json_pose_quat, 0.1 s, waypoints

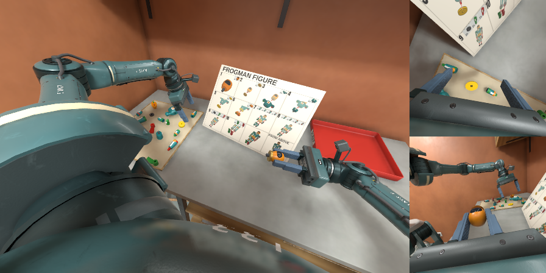R 444 128 157, -53 85 8, 85 53 1, 35. L 441 549 114, 29 -16 -95, -78 -61 -14, 110. Base. Head 47 44. Camera 85 60 527, 49 53 -69, 73 -68 0
{"right": {"position": [0.444, 0.128, 0.157], "rotation": [0.640, -0.327, -0.595, -0.359], "gripper": 0.035}, "left": {"position": [0.441, 0.549, 0.114], "rotation": [0.006, 0.881, -0.443, 0.165], "gripper": 0.110}, "base": [0.000, 0.000, 0.000], "head": [0.819, 0.767]}

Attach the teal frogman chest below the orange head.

{"right": {"gripper": 0.000}, "left": {"position": [0.449, 0.650, 0.104], "rotation": [-0.090, 0.733, -0.675, 0.003]}, "base": [0.000, 0.000, 0.001], "head": [0.812, 0.762]}
